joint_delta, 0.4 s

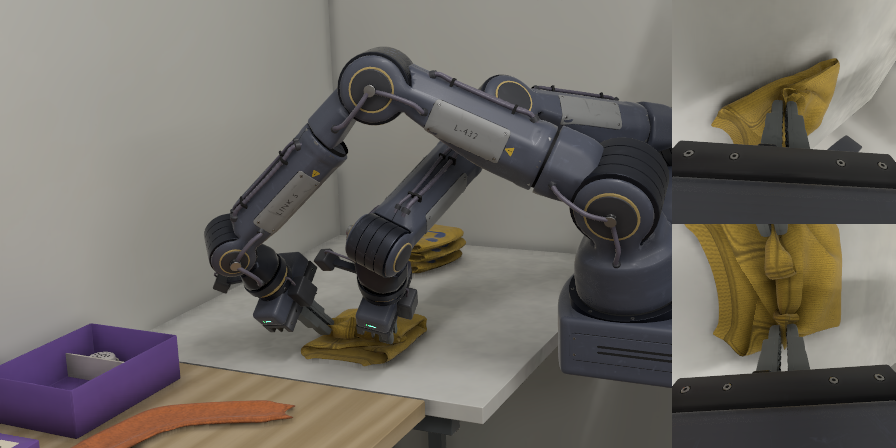R joints -49 93 23 47 -63 98 75, 408 188 817, 27 -59 -76, 1 -79 61, 6. L joints 5 61 -22 70 36 78 -38, 517 191 816, -25 -66 -71, 0 -73 68, 3. Torso joints 500. Base. Camera -308 1589 1362, 48 -85 -23, -87 -48 -5

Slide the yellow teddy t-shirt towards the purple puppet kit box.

R501498499502502505496511 L497496501505501498504510
